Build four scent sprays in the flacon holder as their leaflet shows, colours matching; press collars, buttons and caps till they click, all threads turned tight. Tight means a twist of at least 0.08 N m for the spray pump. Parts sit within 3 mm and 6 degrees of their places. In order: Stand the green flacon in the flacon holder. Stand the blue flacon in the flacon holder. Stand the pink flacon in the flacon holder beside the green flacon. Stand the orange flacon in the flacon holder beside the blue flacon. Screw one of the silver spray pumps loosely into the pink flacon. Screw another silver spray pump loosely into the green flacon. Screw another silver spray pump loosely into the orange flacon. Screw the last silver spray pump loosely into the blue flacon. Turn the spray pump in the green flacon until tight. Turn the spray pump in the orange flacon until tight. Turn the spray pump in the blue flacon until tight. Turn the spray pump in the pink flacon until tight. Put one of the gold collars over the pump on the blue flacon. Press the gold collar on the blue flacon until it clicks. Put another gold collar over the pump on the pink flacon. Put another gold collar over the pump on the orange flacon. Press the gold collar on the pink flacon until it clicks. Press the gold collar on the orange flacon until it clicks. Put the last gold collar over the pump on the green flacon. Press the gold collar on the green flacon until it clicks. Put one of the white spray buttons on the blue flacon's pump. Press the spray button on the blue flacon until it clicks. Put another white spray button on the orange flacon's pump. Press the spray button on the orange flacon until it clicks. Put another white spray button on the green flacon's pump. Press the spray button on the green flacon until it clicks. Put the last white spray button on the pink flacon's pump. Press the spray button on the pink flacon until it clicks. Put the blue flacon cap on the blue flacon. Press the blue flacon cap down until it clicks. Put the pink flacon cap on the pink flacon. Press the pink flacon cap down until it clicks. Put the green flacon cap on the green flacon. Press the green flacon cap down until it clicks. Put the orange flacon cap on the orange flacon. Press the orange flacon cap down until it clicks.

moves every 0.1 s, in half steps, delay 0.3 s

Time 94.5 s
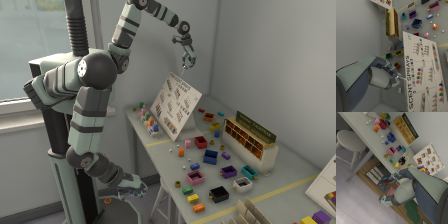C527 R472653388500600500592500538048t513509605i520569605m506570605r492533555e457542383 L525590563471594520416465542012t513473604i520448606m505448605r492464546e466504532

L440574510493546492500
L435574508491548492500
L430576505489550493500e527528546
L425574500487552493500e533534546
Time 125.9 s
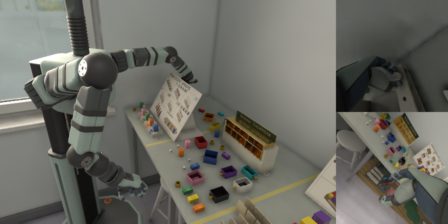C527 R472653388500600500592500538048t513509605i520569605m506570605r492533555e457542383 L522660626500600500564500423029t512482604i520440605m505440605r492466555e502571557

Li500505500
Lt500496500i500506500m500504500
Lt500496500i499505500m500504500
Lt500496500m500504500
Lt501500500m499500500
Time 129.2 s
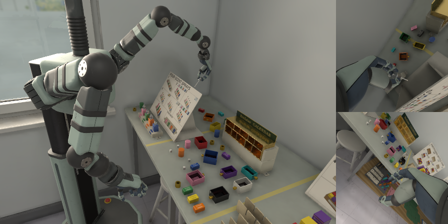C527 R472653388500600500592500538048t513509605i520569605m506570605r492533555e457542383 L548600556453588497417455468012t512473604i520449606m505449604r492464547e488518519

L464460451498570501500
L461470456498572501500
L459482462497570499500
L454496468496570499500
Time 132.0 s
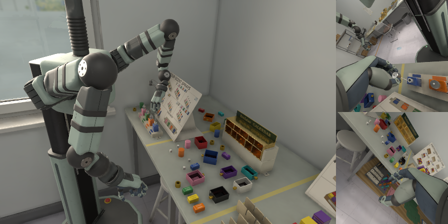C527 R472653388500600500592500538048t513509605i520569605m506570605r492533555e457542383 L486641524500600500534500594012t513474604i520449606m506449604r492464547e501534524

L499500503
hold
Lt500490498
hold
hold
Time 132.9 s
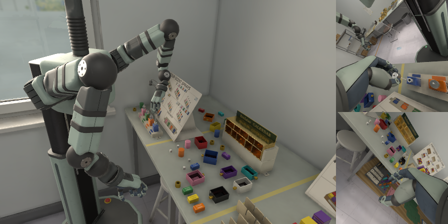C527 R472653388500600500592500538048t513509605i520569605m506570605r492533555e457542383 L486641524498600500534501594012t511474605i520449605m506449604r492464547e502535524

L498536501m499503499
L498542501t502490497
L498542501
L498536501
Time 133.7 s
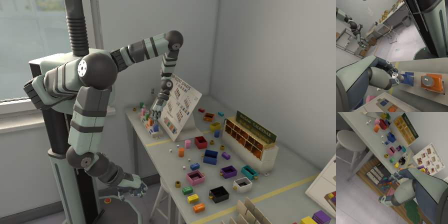C527 R472653388500600500592500538048t513509605i520569605m506570605r492533555e457542383 L486655525492600500534503594012t512474604i520449605m505449604r492464547e507547528

hold
L498500501
hold
hold
L497510499e505516496
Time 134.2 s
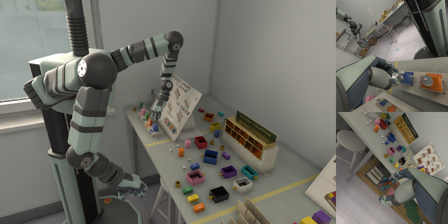C527 R472653388500600500592500538048t513509605i520569605m506570605r492533555e457542383 L486655525493600500534503594012t512474604i520449605m505449604r492464547e507547528

L497518497
L497514499
L498506501500504500500
L498502501500520500500t502488496i499508497m500504498
L497502499500538500500t503487496i499509497
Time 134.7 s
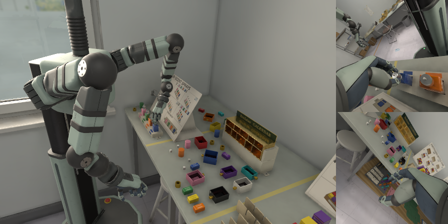C527 R472653388500600500592500538048t513509605i520569605m506570605r492533555e457542383 L486657524492600500534503594011t512474604i520449605m505450604r492464547e508550528

L497502499500558500500t502485495m500505498
L497500499500572500500i498509497
L496502499500580500500
L496502499500580500500
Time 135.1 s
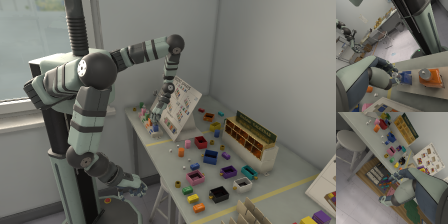C527 R472653388500600500592500538048t513509605i520569605m506570605r492533555e457542383 L486657524492600501556503583011t513473604i521450605m505450603r492464547e509551520

L496500501500580500500
L496500501500578500500
L496502501500568500500
L496502501500552500500
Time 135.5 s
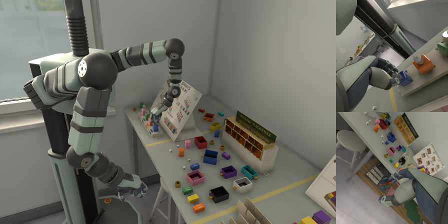C527 R472653388500600500592500538048t513509605i520569605m506570605r492533555e457542383 L486657524494600505592503540011t513473604i520449605m505450603r492464547e506553500

L496500501500530500500
hold
L497502503498504501500
hold
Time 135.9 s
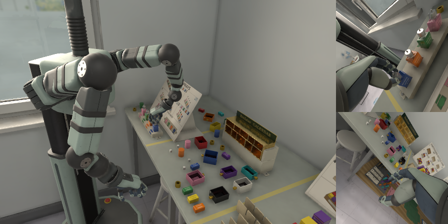C527 R472653388500600500592500538048t513509605i520569605m506570605r492533555e457542383 L486657524497600507600503505011t513473604i520449605m505450603r492464547e501555487

L499500503500500500500
hold
hold
Lt501489497i498508498m500503499
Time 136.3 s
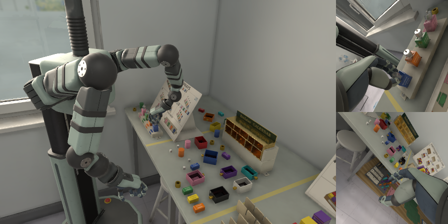C527 R472653388500600500592500538048t513509605i520569605m506570605r492533555e457542383 L486657524497600507600503502011t513473604i520449605m505450603r492464547e500555485

Lt500496499i499503499m500501499
Lt500501500i500499500m500499500
L498496501
L498480501i500499500m500499500
L496462501497500499500t500501500i500499500m500499500e487476492
L497460503492500496500t500503500i500497500m500497500
L497468503487500493500t500507500i500492500m500493501r500501502
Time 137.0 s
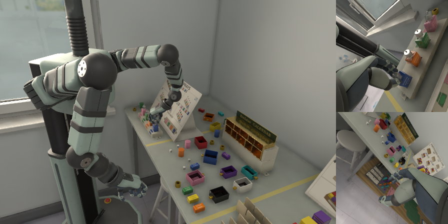C527 R472653388500600500592500538048t513509605i520569605m506570605r492533555e457542383 L486656524496600507600503502014t513475604i520447606m505449604r492464547e500554485

L499482503490500495500t500505500r500501504
Li500496500m501495501r500500505
Lr500501505
Lr500501504
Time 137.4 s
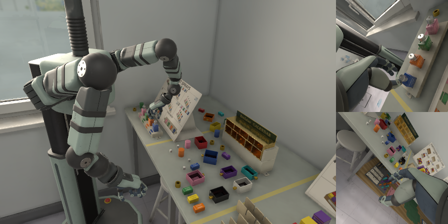C527 R472653388500600500592500538048t513509605i520569605m506570605r492533555e457542383 L485649524500600500600500502026t513480604i520441606m505443604r492465549e498548485

Lr500501503
B494501503
Lr500500501 B483503510
B468506519
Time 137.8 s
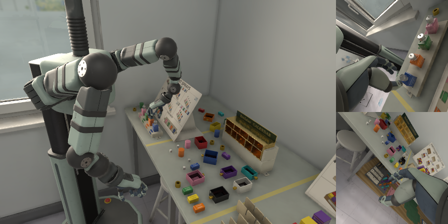C527 R472653388500600500592500538048t513509605i520569605m506570605r492533555e457542384 L486649524500600500600500502028t512481604i520440606m505441605r492466554e498548485

B455508527
B445509532
B439509536
B438510537
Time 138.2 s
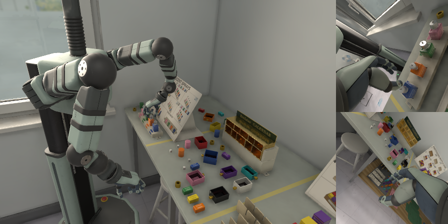C527 R467653397500600500591500542048t513509605i520569605m506570605r492533555e451542392 L474649533500600500600500507028t512481604i520440606m505441605r492466555e487548496

B441509536
B447509533
L502500498 B457507527
B469505519
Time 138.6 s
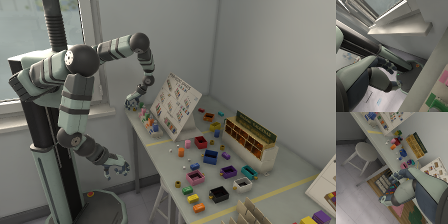C527 R451652417500600500586500552048t513509605i520569605m506570605r492533555e437542410 L443649554500600500598500517028t512481604i520440606m505441605r492466555e462548517

B482503510
hold
hold
hold
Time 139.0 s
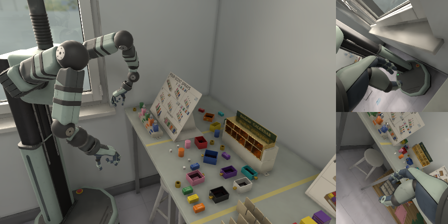C527 R442652427500600500582500557048t513509605i520569605m506570605r492533555e429542420 L426649563500600500597500523028t512481604i520440606m505441605r492466555e447548527

hold
hold
hold
hold
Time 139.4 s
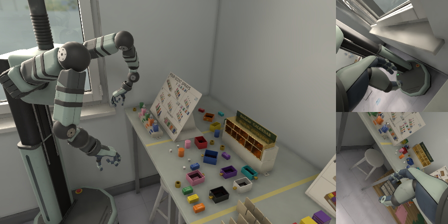C527 R443653426500600500582500557048t513509605i520569605m506570605r492533555e429542419 L427649562500600500597500523028t512481604i520440606m505441605r492466555e447548527

hold
hold
L505498506510490499500
L509496509520478500500
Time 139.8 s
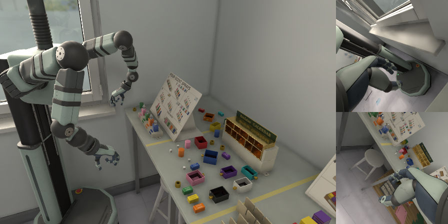C527 R442653427500600500582500557048t513509605i520569605m506570605r492533555e429542419 L426649563500600500597500523028t512481604i520440606m505441605r492466555e447548527

L517496515532466501500
L528496518540454501500
L534496517544448498500
L536494517546444496500
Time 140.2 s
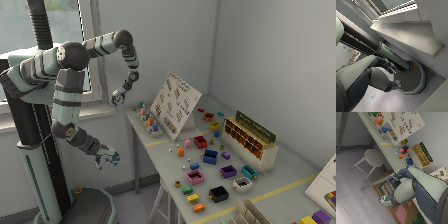C527 R442653427500600500582500557048t513509605i520569605m506570605r492533555e429542419 L429649565499599514593496537028t512481604i520440606m505441605r492466555e446547527

L535492513546442496500
L537490509546440494500
L537490505543440492500
L536490503541440490500
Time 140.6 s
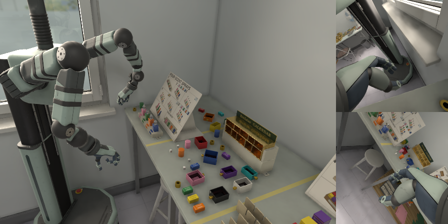C527 R443653427500600500582500557048t513509605i520569605m506570605r492533555e429542419 L436647569489590542572478566028t512481604i520440606m505441605r492466555e446545529

L536490501541438490500
L538488497539438489500
L538488495537438487500
L536488493535438487500
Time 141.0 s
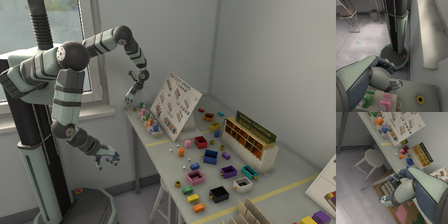C527 R442653427500600500582500557048t513509605i520569605m506570605r492533555e429542419 L444645570471575560537452579028t512481604i520440606m505441605r492466555e445542531

L535488491535436487500
L535488489533434487500
L531490485531434487500
L529492485531434487500
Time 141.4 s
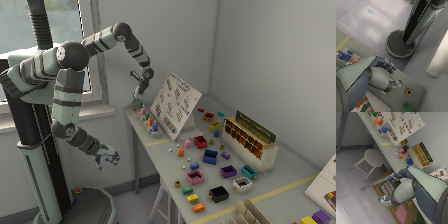C527 R442653427500600500582500557048t513509605i520569605m506570605r492533555e429542419 L451642569449562560496429571028t512481604i520440606m505441605r492466555e445539533

L527492486531434487500
L525494484529434489500
L525496484527434490500
L523496484529434489500
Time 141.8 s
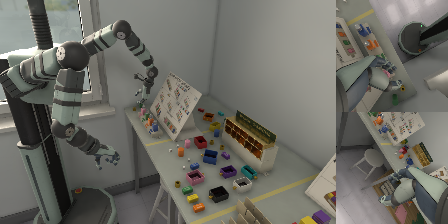C527 R442653427500600500582500557048t513509605i520569605m506570605r492533555e429542419 L458640565429556543461418542028t512481604i520440606m505441605r492466555e444537536

L521498484529432489500
L519500484527432490500
L519500484527432490500
L517502486527434492500
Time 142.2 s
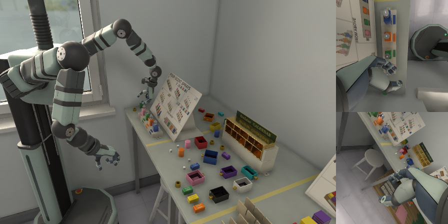C527 R442653427500600500582500557048t513509605i520569605m506570605r492533555e429542419 L462639560418555517445417502028t512481604i520440606m505441605r492466555e444536538

L515504489530434493500
L513506489530432493500
L509506489530434493500
L507506493530434493500
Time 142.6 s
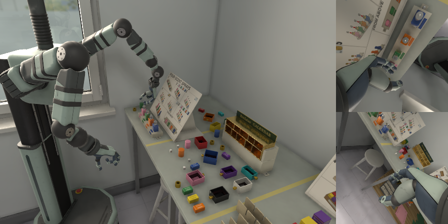C527 R442653427500600500582500557048t513509605i520569605m506570605r492533555e429542419 L467640556420559489450424458028t512481604i520440606m505441605r492466555e444536540

L508506495532434493500
L506506495532434493500
L506508495534434493500
L506508499533434491500
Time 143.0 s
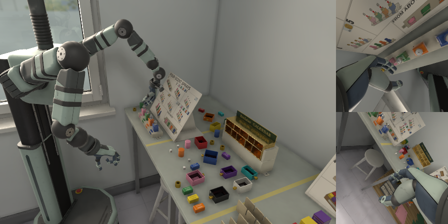C527 R442653427500600500582500557048t513509605i520569605m506570605r492533555e429542419 L469642554434568467476439424028t512481604i520440606m505441605r492466555e445537542

L504506502533436491500
L502504502536436493500
L502504502536436493500
L502502502537436491500
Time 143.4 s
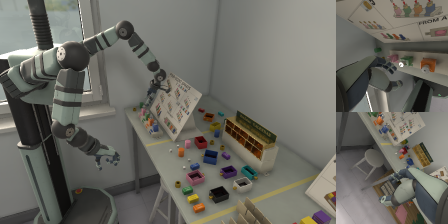C527 R442653427500600500582500557048t513509605i520569605m506570605r492533555e429542419 L472644553457580458514460409028t512481604i520440606m505441605r492466555e446539544

L500502504537438491500
L499500506537438491500
L497498506539438491500
L495498506539440491500
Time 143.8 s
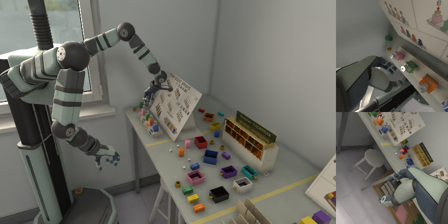C527 R442653427500600500582500557048t513509605i520569605m506570605r492533555e429542419 L473645554480592467554482417028t512481604i520440606m505441605r492466555e447541545

L494498505537442491500
L492498505533448491500
L494508505524464494500
L496518502512482497500
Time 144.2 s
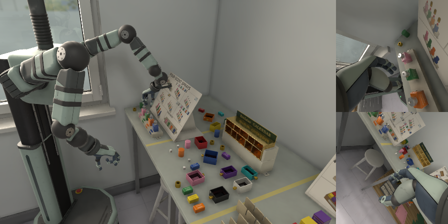C527 R442653427500600500582500557048t513509605i520569605m506570605r492533555e429542419 L473645556496599489584497446028t512481604i520440606m505441605r492466555e449544545

L498514500504494500500
hold
hold
L496498502
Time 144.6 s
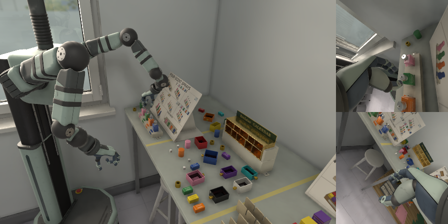C527 R442653427500600500582500557048t513509605i520569605m506570605r492533555e429542419 L473648556500600500592500461028t512481604i520440606m505441605r492466555e450548545

hold
hold
hold
L494516499
L490532499
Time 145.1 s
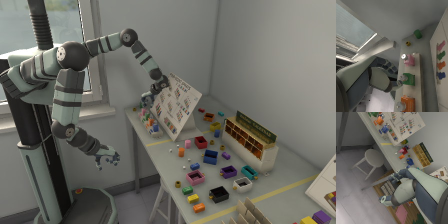C527 R442653427500600500582500557048t513509605i520569605m506570605r492533555e429542419 L473648556500600500592500461028t512481604i520440606m505441605r492466555e450548545

L490542499
L494538501
L496524500
hold
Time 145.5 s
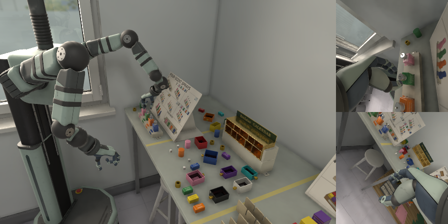C527 R442653427500600500582500557048t513509605i520569605m506570605r492533555e429542419 L472652556500600500592500461028t512481604i520440606m505441605r492466555e451552546

hold
hold
hold
hold
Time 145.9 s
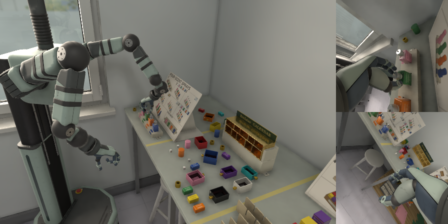C527 R443653427500600500582500557048t513509605i520569605m506570605r492533555e429542419 L472656556500600500592500461028t512481604i520440606m505441605r492466555e452554546

L498500502500502500500t500497500i499505499m500503500
L498500502500504500500t500495500i499507499m500504500
Li500506500m500504500
Lt500496500i500504500m500504500
Lt500496500i500503500m500504500
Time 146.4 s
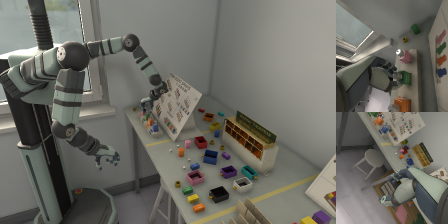C527 R442653427500600500582500557048t513509605i520569605m506570605r492533555e429542419 L472656556500600500592500460023t513479604i520444605m505443605r492466555e452554546

Lm500504500
Lt500497499m500501499
Lt501489496i499506498m500504498r500500498
L498500500t502481493i498510497m499507497
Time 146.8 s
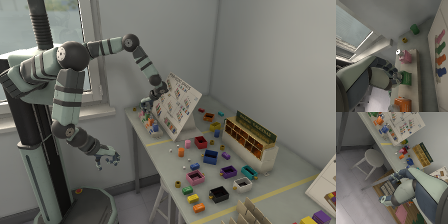C527 R442653427500600500582500557048t513509605i520569605m506570605r492533555e429542419 L472656556500600500591500459015t513475605i520447605m505448605r492466555e452554545

L498502500t502481493i498511496m499508497r500500497
Lt503481493i498513496m499508497
L496500502500504500500r500500498
L496500502500524500500t502488496i499510497m500504499r500500498e495494470
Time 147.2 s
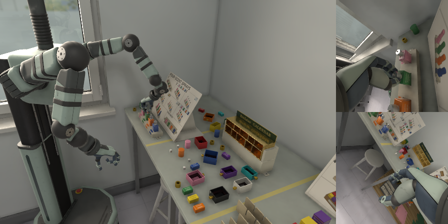C527 R442653427500600500582500557048t513509605i520569605m506570605r492533555e429542419 L472657556500600500591500459011t512472603i520447605m505450604r492466553e452554545

L496500500500550500500r500500498
L496500500500574500500t502486496r500500498
L496500500500590500500t502486495r500500498
L496500500500598500500t502483494i498511496m500504498r500499498
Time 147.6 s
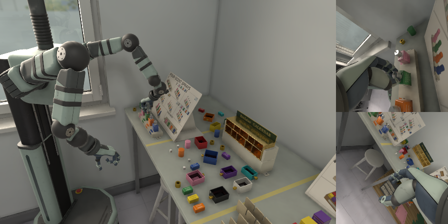C527 R442653427500600500582500557048t513509605i520569605m506570605r492533555e429542419 L472657556500600500583501444011t512473604i520448605m504451604r492466550e451552540

L496500500500600500500t502481493i498512495m500505497
L496502502498600500500i497513495m500506497e481478468
L496502502498600500500r499499499e492482495
L496500502498600498500e497484510
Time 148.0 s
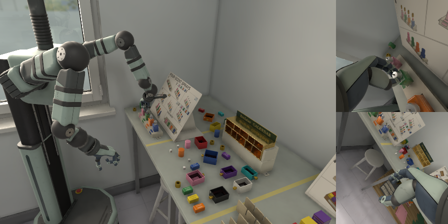C527 R442653427500600500582500557048t513509605i520569605m506570605r492533555e429542419 L471657556500600501528501404010t513472604i521448605m504451604r492465548e446547526

L498500502500598498500e502488518
L498500502500600500500
L498500502500598500500
L498500500498588500500
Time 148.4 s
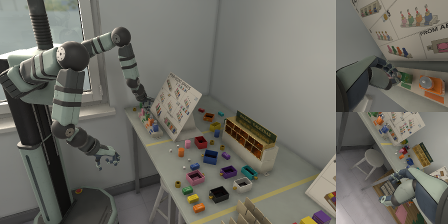C527 R442653427500600500582500557048t513509605i520569605m506570605r492533555e429542419 L471657556500600500457500410010t513473604i519448605m504451604r491464547e444543527

L498500500498580500500
L498502502498574500500
L498502502498568500500
L498502502500566500500
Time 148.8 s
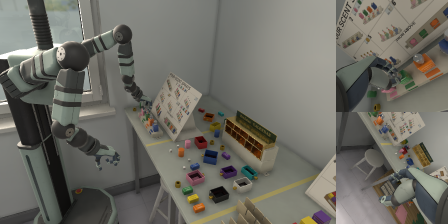C527 R442653427500600500582500557048t513509605i520569605m506570605r492533555e429542419 L471657557500600500411500454011t513473604i519448605m504451604r491464547e446541535

L498502500500568500500t501480492m501505498r500499500
L498500500500572500500
L498500500498576500500
L498500500498584500500
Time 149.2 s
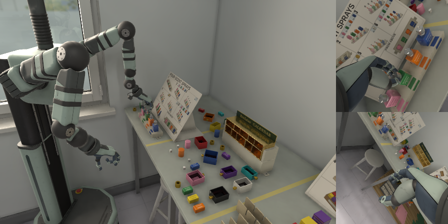C527 R442653427500600500582500557048t513509605i520569605m506570605r492533555e429542419 L471657557500600501400500501010t512473604i519448605m505451604r491464547e447540554

L500500500498594500500
L500500500500598500500
L500500498500602500500e512532501
L498500498500600500500t502488496i499510497m500502500
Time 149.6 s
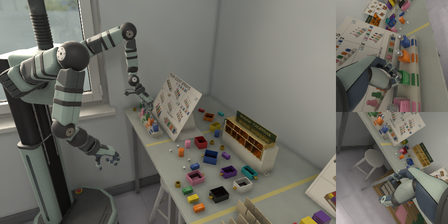C527 R442653427500600500582500557048t513509605i520569605m506570605r492533555e429542419 L471657557500600500418500557010t511472604i519448605m505450604r491463547e446544568

L498500498500600500500
L498500498500600500500t503485495i499511496m500504499
L498500498500600500500t503484495i498512496m500505498
L496500498500590500500t503483494
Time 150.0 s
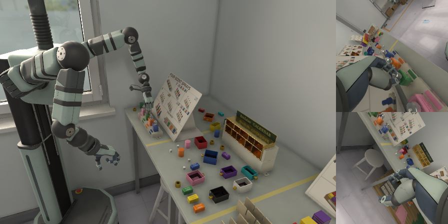C527 R443653427500600500582500557048t513509605i520569605m506570605r492533555e429542419 L472657557500600500477500597011t511472604i520448605m505449605r491463547e449550567

L496500498500572500500t503486495i498511496m500504498
L496500498500546502500t503489497i498509497m500502499
L496500500500520502500t503488496i498510496
L498500500500504500500t502490497i498509497
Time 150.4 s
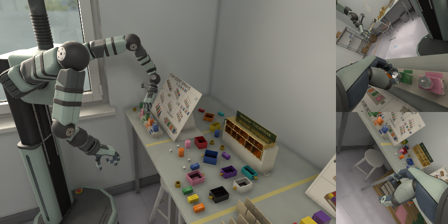C527 R443653427500600500582500557048t513509605i520569605m506570605r492533555e429542419 L472657557500600500541500591010t512472604i520448605m506450605r491463547e452558563

Lt502491497i499508497m500501500
Lt502489497i499509497
L496498500t501495499i499504499
Lt500499500i499500500m500500499
